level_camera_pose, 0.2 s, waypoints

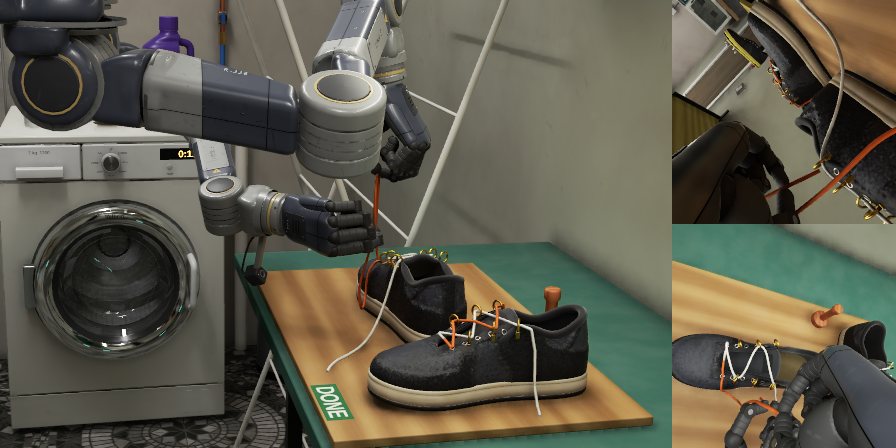R 65 303 1399, -42 90 13, 89 44 -16, 0, tips 17 37 107, 19 50 108, 7 45 63, -10 43 56, -22 42 51. L 75 374 1391, 98 -5 21, -21 -9 97, 0, tips 18 -37 107, 19 -53 108, 7 -43 74, -10 -40 66, -21 -39 60. Base. Camera 526, 1 25 97, 100 -3 0
R516576600458590513589544484000t500500500i500500500m500500500r500500500l500500500 L519593598598495521479491597000t500500500i500500500m500500500r500500500l500500500 B500500500

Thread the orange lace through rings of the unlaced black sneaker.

Rt501509495i502493494l501499501 L515593597598495521479491597001t500495500i501504499l499500499
